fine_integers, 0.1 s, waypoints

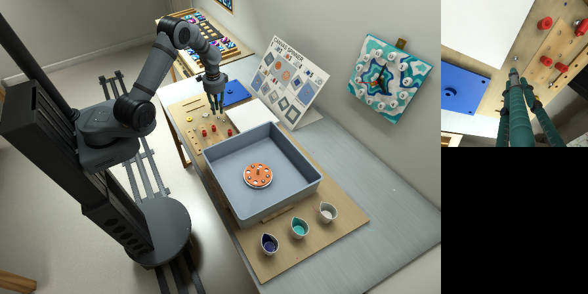R 550 110 892, 0 -1 -100, -32 -95 1, 26. Base. Camera 228 -768 1737, 21 60 -77, 90 -43 -9
55008,10974,89220,30945,-5045,-40,2579,0,0,0

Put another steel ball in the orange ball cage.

54951,10967,88697,31012,-5074,3,2582,1,-1,0
